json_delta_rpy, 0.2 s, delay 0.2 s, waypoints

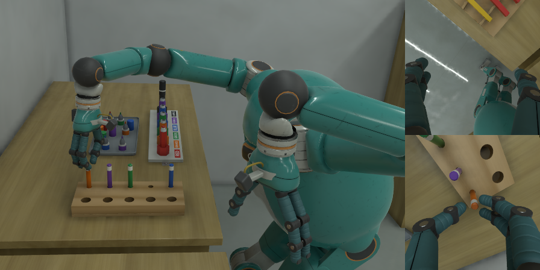R 585 44 107, 3 5 -100, 48 88 6, 19, tips 0 -18 146, 12 18 147, -12 18 147. L 239 498 215, 0 0 -100, 57 -82 0, 126, tips 0 75 145, 12 -74 147, -12 -74 147. Base. Camera 434 1098 653, -12 -91 -40, -99 11 5

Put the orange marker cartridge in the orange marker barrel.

{"right": {"position": {"x": 0.0, "y": 0.0, "z": -5.0}, "rotation": {"roll": -0.5, "pitch": -0.1, "yaw": 0.1}, "grip": 0.00, "thumb": {"thumb_x": 0.0, "thumb_y": 11.6, "thumb_z": 0.0}, "index": {"index_x": 0.0, "index_y": -11.0, "index_z": 0.1}, "middle": {"middle_x": 0.0, "middle_y": -11.0, "middle_z": 0.1}}, "left": {"position": {"x": 0.4, "y": 0.2, "z": -0.2}}, "base": {"forward": 0.2, "left": 0.3, "turn_left": 0.0}}
